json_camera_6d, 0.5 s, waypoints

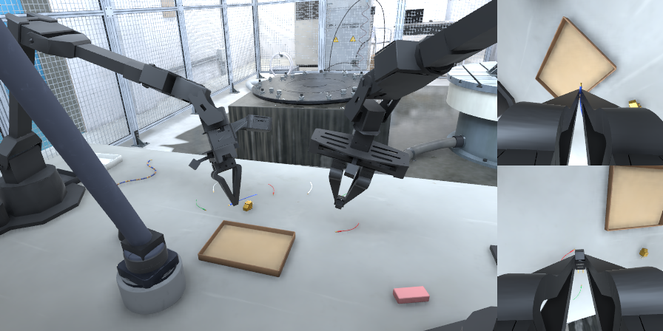R 162 54 587, -12 81 57, -93 -29 23, 11. L -25 63 640, 32 94 8, -21 -1 98, 1. Camera 1240, -7 -90 -42
{"right": {"position": [0.162, 0.054, 0.587], "rotation": [-0.355, 0.505, -0.787, -0.928, -0.294, 0.230], "gripper": 0.011}, "left": {"position": [-0.025, 0.063, 0.640], "rotation": [-0.924, 0.333, -0.190, -0.206, -0.012, 0.978], "gripper": 0.001}}

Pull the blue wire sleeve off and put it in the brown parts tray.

{"right": {"position": [0.162, 0.054, 0.586], "rotation": [-0.356, 0.505, -0.787, -0.927, -0.296, 0.229], "gripper": 0.001}, "left": {"position": [-0.036, 0.101, 0.634], "rotation": [-0.982, 0.188, 0.037, -0.007, -0.228, 0.974], "gripper": 0.000}}
